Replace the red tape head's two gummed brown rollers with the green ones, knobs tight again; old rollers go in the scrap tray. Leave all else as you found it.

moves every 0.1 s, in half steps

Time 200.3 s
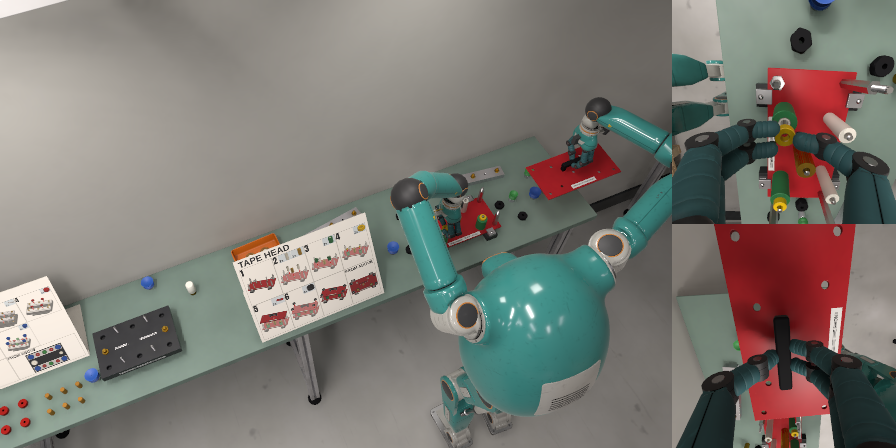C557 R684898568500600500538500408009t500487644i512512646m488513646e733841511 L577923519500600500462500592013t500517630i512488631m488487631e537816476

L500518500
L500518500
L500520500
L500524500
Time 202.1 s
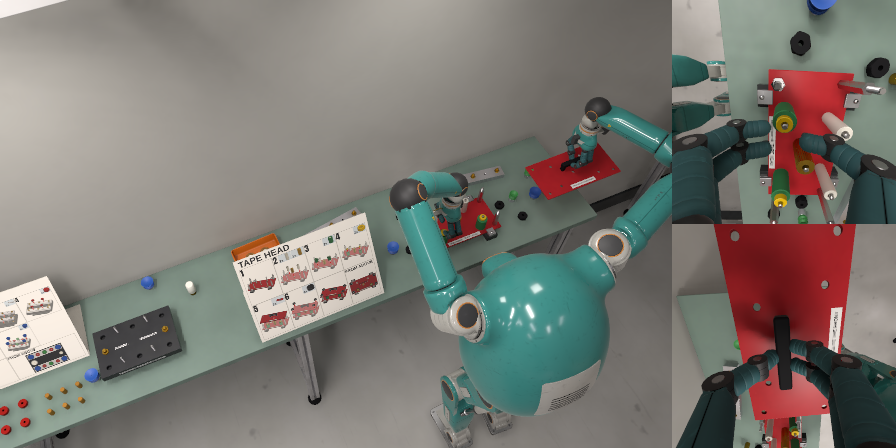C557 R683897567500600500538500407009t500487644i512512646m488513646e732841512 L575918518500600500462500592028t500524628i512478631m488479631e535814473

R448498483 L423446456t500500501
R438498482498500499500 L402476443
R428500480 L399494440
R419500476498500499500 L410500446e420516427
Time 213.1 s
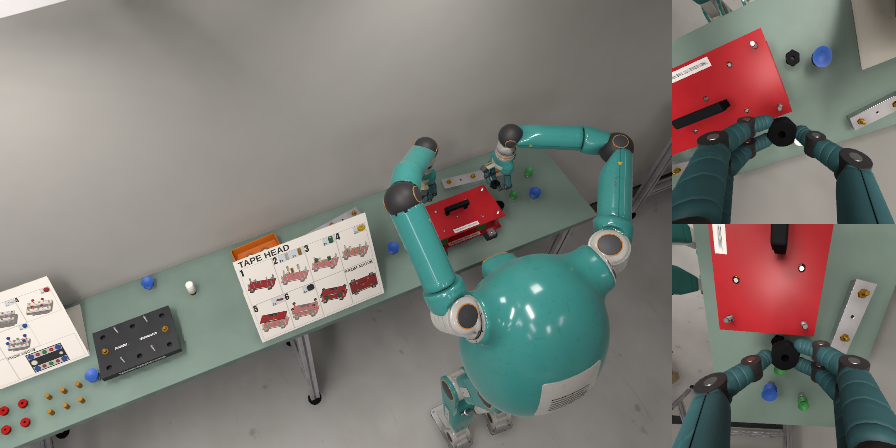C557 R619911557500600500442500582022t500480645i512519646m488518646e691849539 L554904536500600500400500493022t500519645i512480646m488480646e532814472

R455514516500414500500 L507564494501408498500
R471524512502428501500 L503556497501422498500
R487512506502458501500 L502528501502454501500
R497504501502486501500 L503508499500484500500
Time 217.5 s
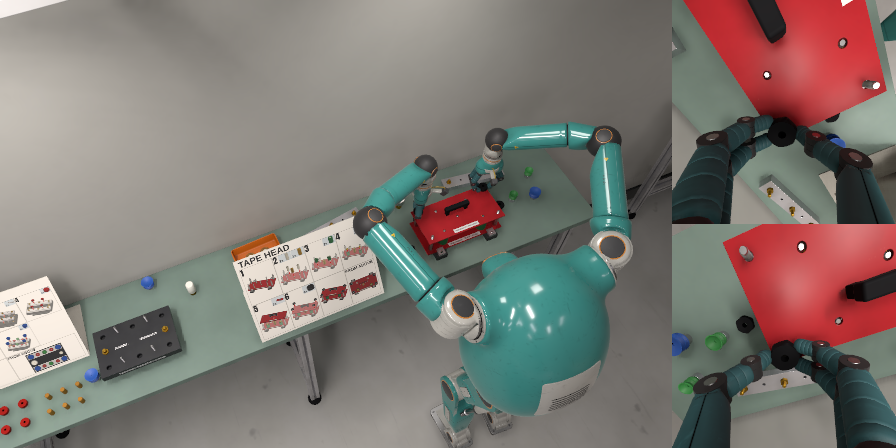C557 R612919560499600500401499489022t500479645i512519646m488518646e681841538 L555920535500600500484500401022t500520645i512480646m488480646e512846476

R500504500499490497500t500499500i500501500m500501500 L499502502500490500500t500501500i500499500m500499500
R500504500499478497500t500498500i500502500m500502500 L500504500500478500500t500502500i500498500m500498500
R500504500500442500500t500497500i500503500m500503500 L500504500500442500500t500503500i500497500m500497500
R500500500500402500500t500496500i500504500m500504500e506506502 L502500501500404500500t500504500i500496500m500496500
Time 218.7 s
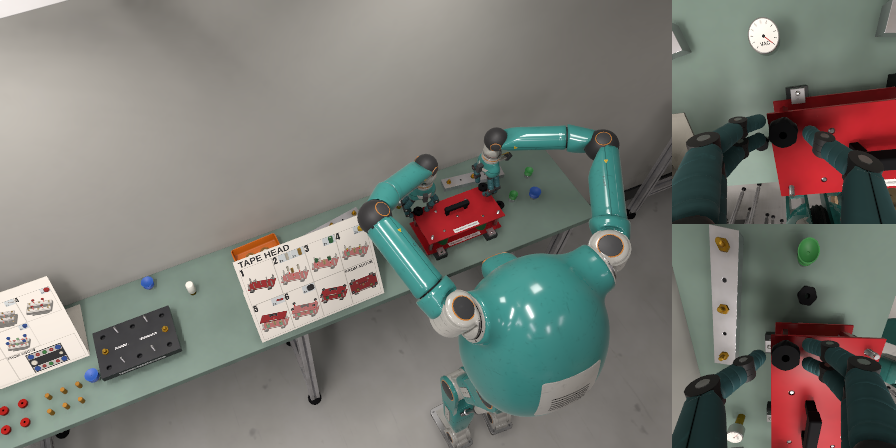C557 R612919560500600500556500417039t500471645i512528647m488528646e682847540 L556920536500600500595500532040t500529645i512472646m488472646e516839476

R498500499500382500500 L499500502501384498500
R499500497500382500500 L499498502503384499500
R499504497500382500500 L498502499500382500500
R499500497502382501500 L499500502500382500500e516478502
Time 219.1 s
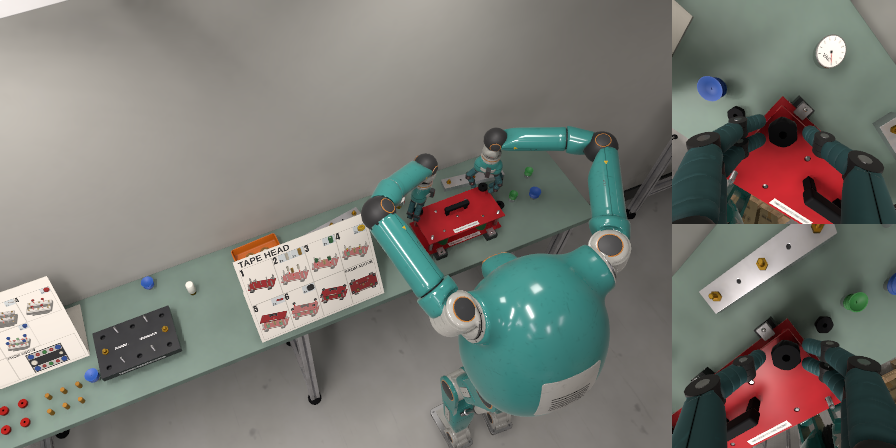C557 R611919560500600500599500490039t500471645i512528647m488528646e682849540 L555920536500600500536500593040t500529645i512472646m488472646e518835476

R501500498502382501500 L499500502503382499500
R503500499501382498500e502504501 L498500499503382499500
R503500499501384498500 L499500497501382498500
R500500500500384500500 L498500499501384498500e521476502
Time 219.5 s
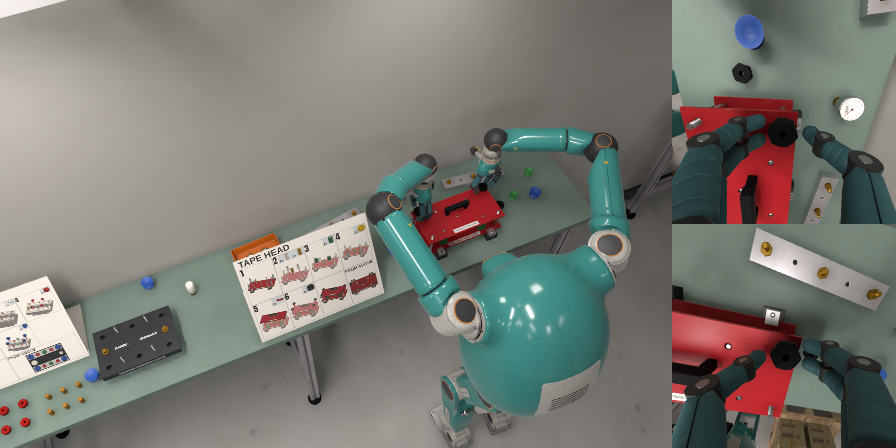C557 R612919560500600500572500569039t500471645i512528647m488528646e683851541 L555920536500600500452500588040t500529645i512472646m488472646e521831476

R500500500500382500500 L498500499503384499500
R502500501500382500500 L500498500502382501500
R503502499500382500500 L501500498500382500500
R500500500502382501500e504502500 L499500497501382498500
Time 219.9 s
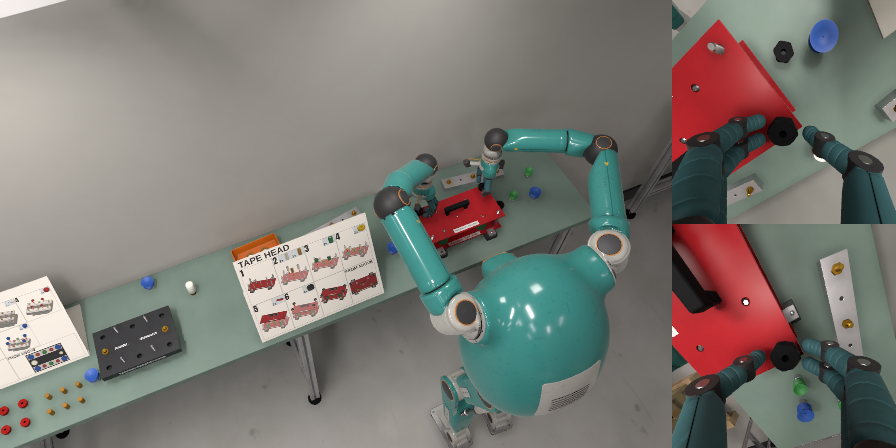C557 R612919560500600500493500600039t500471645i512528647m488528646e684853541 L555920536500600500402500519040t500529645i512472646m488472646e526825477

R502500501500382500500 L499500497501384498500
R502498501500382500500 L501500498501384498500e534472501
R502502501500384500500 L501500498503382499500
R502500501502392501500 L503498499502390501500
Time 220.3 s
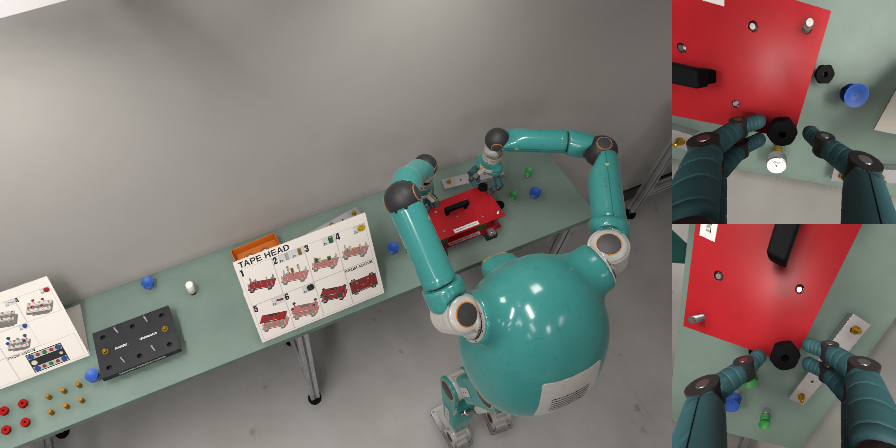C557 R612919560500600500426500567039t500471645i512528647m488528646e684854541 L555920535500600500416500446040t500529645i512472646m488472646e533819477

R500500500500430500500 L500500500500432500500
R500500500500474500500 L499500502500476500500
hold
hold
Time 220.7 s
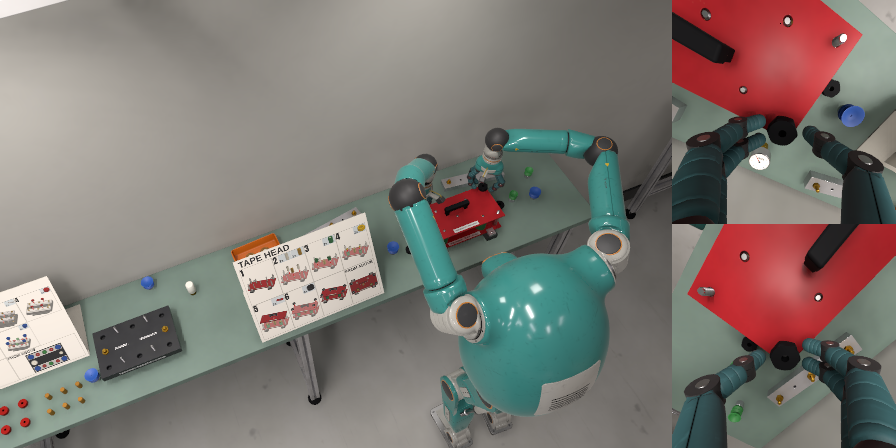C557 R612919560500600500409500541039t500471645i512528647m488528646e684855541 L555920536500600500436500423040t500529645i512472646m488472646e536818477

R500498500t500504500i500496500m500496500 L503498499t500496500i500504500m500504500
R500496500500504500500t500511500i500488500m500489500 L503496499500504500500t500488500i500511500m500512500
R500498500500506500500t500511500i500488500m500489500 L501498498500506500500i500511500
R500500500500510500500t500501500i500499500m500499500 L500500500500510500500t500498500i500501500m500501500
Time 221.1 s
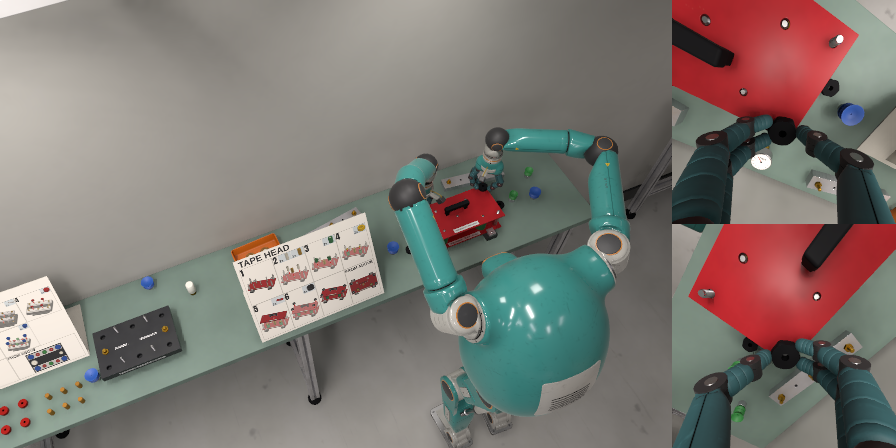C557 R612918560500600500410500544025t500478646i512520647m488520647e684855541 L555919535500600500434500425025t500521646i512480647m488479647e536818477

R500500500500518500500t500506497i500496498m500495498 L500500500500518500500t500496498i500502499m500503498
R500502500500530500500t500514494i500490496m500490496 L500502500500530500500t500488495i500508497m500509496
R498500499500562500500t500519492i500486495m500486495e496490498 L500502500498562499500t500481492i500514495m500514495
R498500499498596499500 L499500502497596501500i500512496
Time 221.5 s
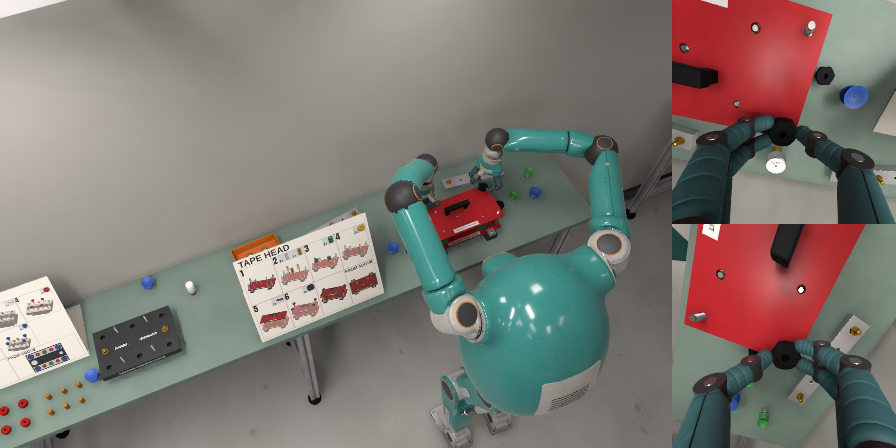C557 R612919560500600500431500573023t500480644i512519646m488520646e684854541 L555919535500600500412500453022t500520645i512481646m488480646e533819477

R498500499498612499500m500486495 L499500502499612502500t500484494
R498498499500616500500m500486496 L499500502500616500500t500486495i500509497m500511497
R498498499500616500500 L501500503497616501500t500484494i500511497m500512497
R498500499500616500500e498488499 L501500503497616501500t500482493i500512496m500514496
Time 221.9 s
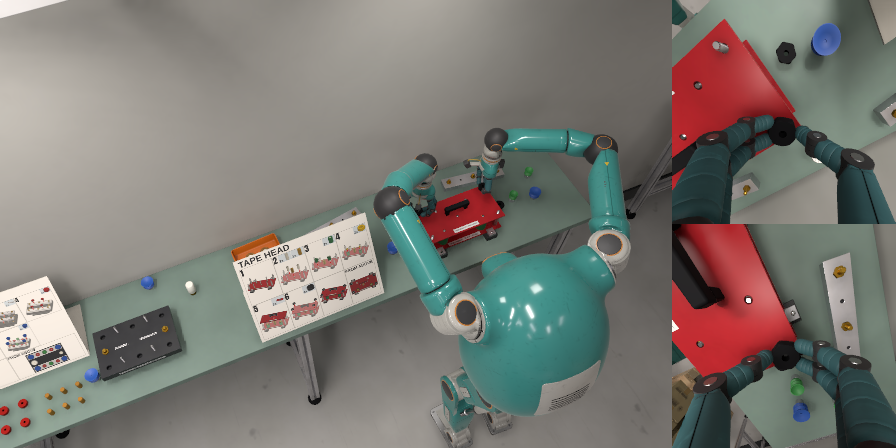C557 R612919560500600500499500600022t500480644i512519646m488520646e684853541 L555919536500600500403500526023t500520645i512481646m488480646e526825476

R498500499499616502500 L501500503499616502500
R498500499499616502500 L501500503500616500500
R497500501498616499500 L504500502497616501500
R497500501498616499500e494488498 L504500502497616501500e488520502
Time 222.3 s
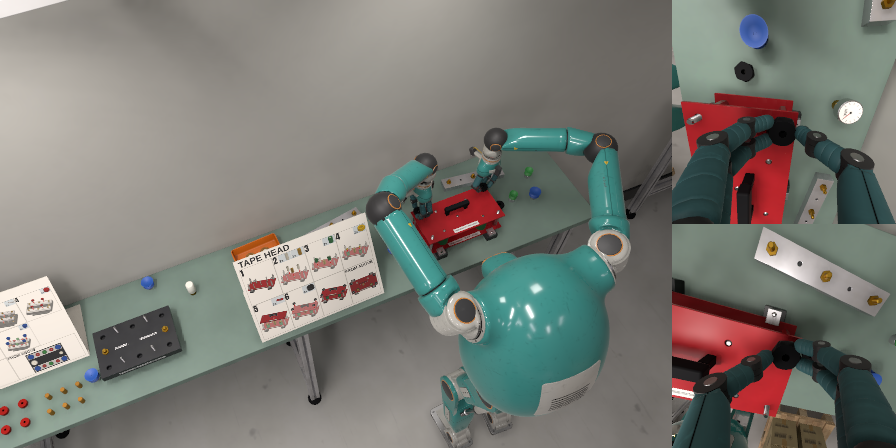C557 R612919560501600500582500558022t500480644i512519646m488520646e683851541 L555919536500600500467500594022t500520645i512481646m488480646e521831476

R500500500499616502500 L504500502500616500500
R500500500499616502500 L504500500500616500500
R499500502498616499500 L504500500499616502500
R499500502498616499500e494486498 L504500500497616501500
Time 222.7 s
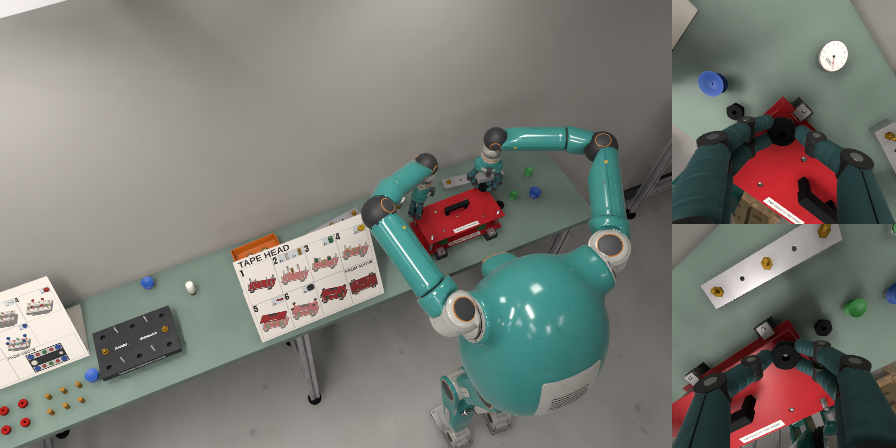C557 R612919560500600499597499476022t500480644i512519646m488520646e682849540 L556919536500600500550500587022t500520645i512481646m488480646e518835476

R500500500500616500500 L503500497497616501500
R500500500500618500500 L503502497498616499500e492514499
R500500500500618500500 L503502497498616499500
R500500500500616500500 L502500496499616502500
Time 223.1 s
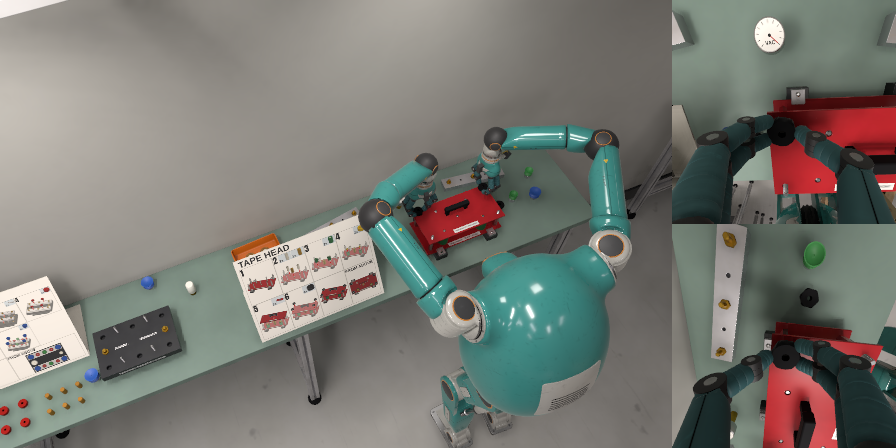C557 R612919560500600500544499410022t500480644i512519646m488520646e682846540 L556919536500600500598500519022t500520645i512481646m488480646e516839476

R500500500500616500500 L502500496499616502500
R500500500500616500500 L502502496497616501500
R501500498500616500500 L499502497497616501500e494512500
R501500498500616500500e497482497 L499500497497616501500
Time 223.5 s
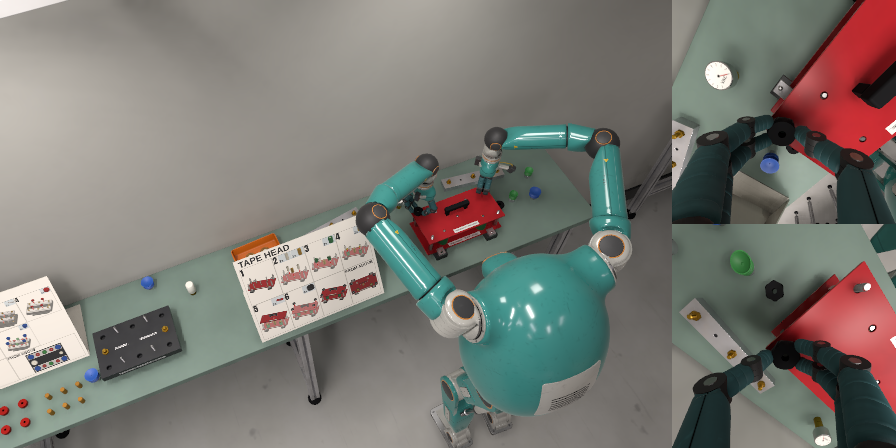C557 R612919560500600500461500408022t500480644i512519646m488519646e682845539 L556919536500600500578500438022t500520645i512481646m488480646e514842476

R501500498500616500500 L499500497497616501500
R501500498500616500500 L499502497498616499500
R499500497500616500500 L498502499498616499500
R498500499500608500500 L498500499499608502500e496508498
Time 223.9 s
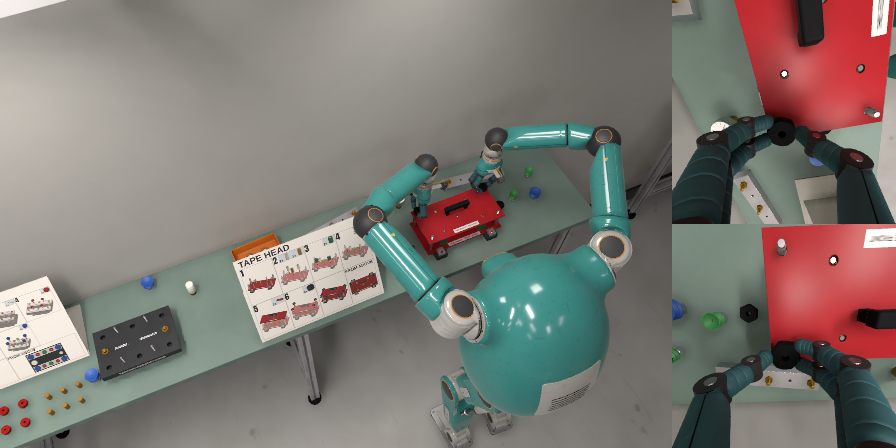C557 R612919560500600500405500469022t500480644i512519646m488519646e681841539 L556919535500600500505500400022t500520645i512481646m488480646e513846476

R498500499500568500500 L498500499499568502500
R498500499500526500500 L498500499500526500500t500486495i500511497m500513496
Lt500489496i500509497m500510496
hold
Rt500513495i500491497m500489496 Lt500491497i500507498m500508498
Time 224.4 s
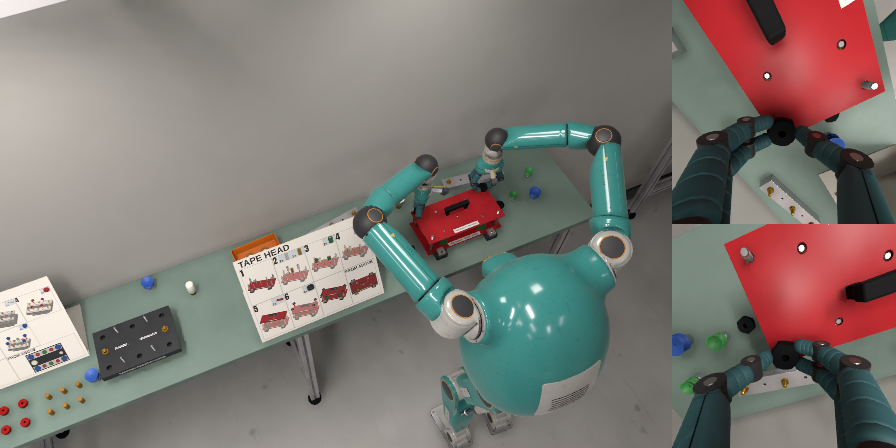C557 R612919560500600500401500490022t500480644i512519646m488519646e681840538 L556919535500600500484500401023t500520645i512481646m488480646e512846476

R500500500500498500500t500504499i500497499m500496499 L500502500500498500500t500497499i500502499m500503499
R500500500500496500500t500499500i500501500m500501500 L500500500500496500500t500501500i500499500m500499500
R500500500500490500500t500498500i500502500m500502500 L500500500500492500500t500502500i500498500m500498500
R500500500500478500500t500497500i500503500m500504500 L500502500500480500500t500503500i500497500m500497500
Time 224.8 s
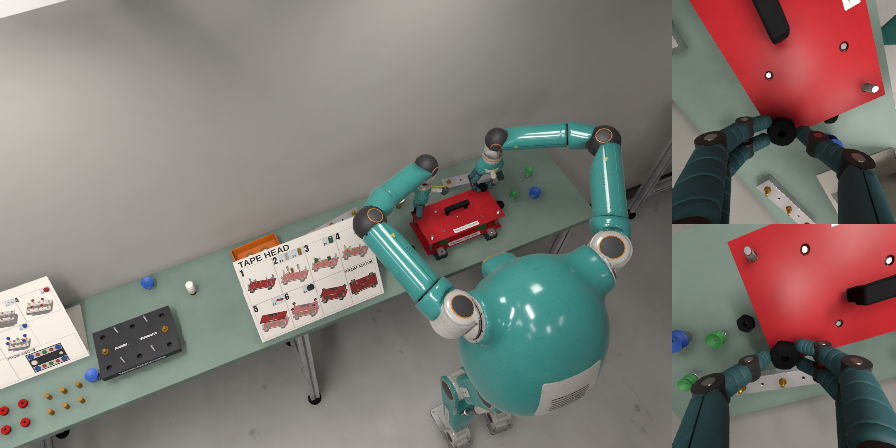C557 R612919560500600500401500486026t500477645i512520646m488521646e681840538 L556919535500600500487500401026t500522645i512479646m488478646e512846476

R499500502500442500500t500497500i500504500m500504500 L500502500500442500500t500504500i500496500m500496500
R499500502500406500500t500494500i500506500m500506500 L502500501501404498500t500506500i500494500m500495500
R499500502500388500500t500496500i500505500e501508503 L501498503503388499500e506482500
R499500502502382501500i500504500 L501500503503384499500
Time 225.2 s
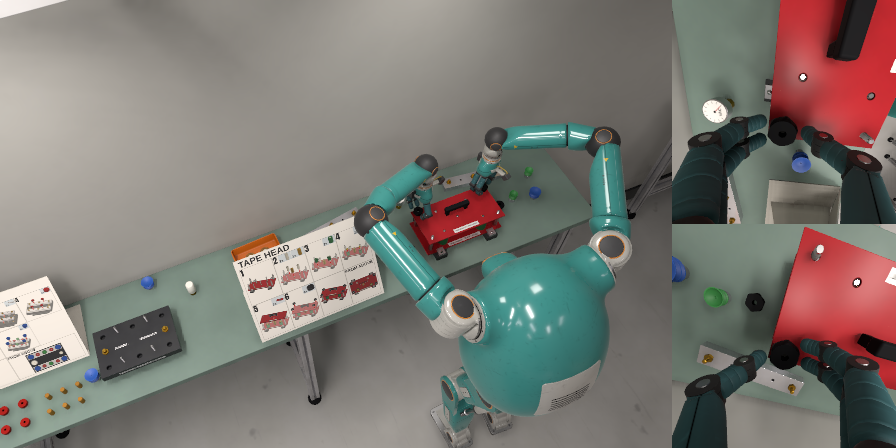C557 R612919560500600499426499433037t500472645i512526646m488526646e681843539 L556920535500600500546500411037t500527645i512473646m488473646e513844476

R497498501502382501500m500502500 L502500501501382498500t500502500
R500500500503382499500 L500500500501382498500e508484501
R498500499501382498500 L499498502503382499500
R498500499500382500500 L501498503502382501500
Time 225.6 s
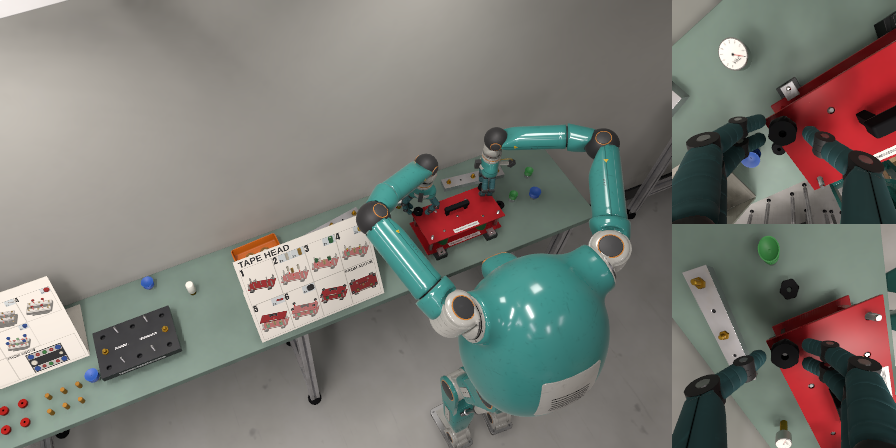C557 R612919560500600500516500401039t500472645i512528646m488528646e682845540 L556919536500600500599500489040t500529645i512472646m488472646e515841476

R498500499500382500500 L502500501501382498500e512482503
R500502500502382501500 L501500503503382499500
R498500499502382501500e500506500 L497500501503382499500
R499500497500384500500 L498500499501384498500
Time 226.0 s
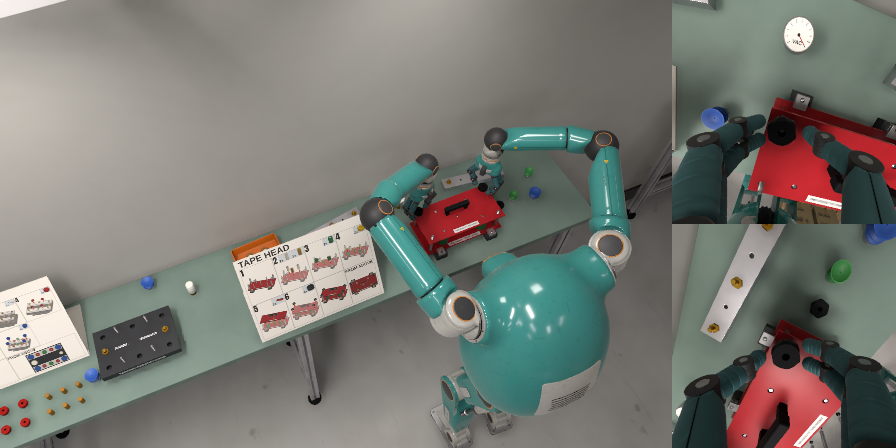C557 R611918560500600500586500449039t500472645i512528646m488528646e682848540 L556919536500600501572499569040t500529645i512472646m488472646e517837476

R499500497500382500500 L497498501501384498500
R501504498500382500500 L499502502501382498500
R500500500502382501500 L500500500502382501500e516476502
R500498500502382501500e502504501 L498500499502382501500
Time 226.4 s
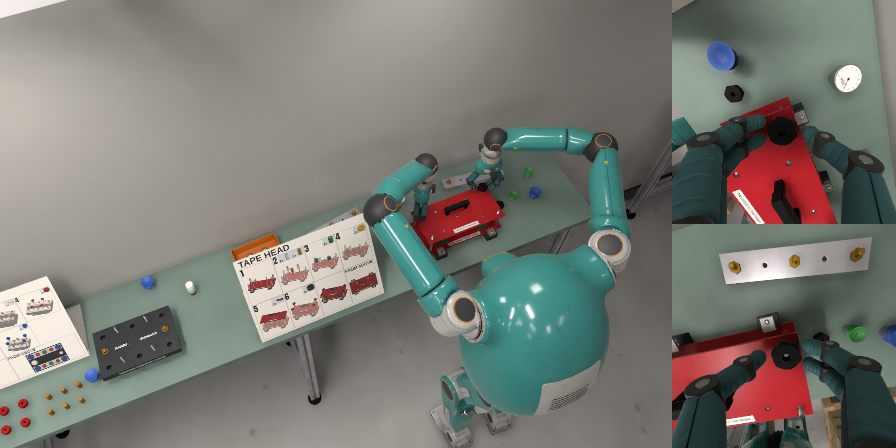C557 R611919560500600500594500533039t500472645i512528646m488528646e683851541 L556920536500600500494500600040t500529645i512472646m488472646e519833476

R501500498502382501500 L498500499501382498500
R501498498502382501500 L498498499501382498500
R503502499501384498500 L499502497501384498500e521474502
R502500501501384498500e501504503 L500500500503384499500
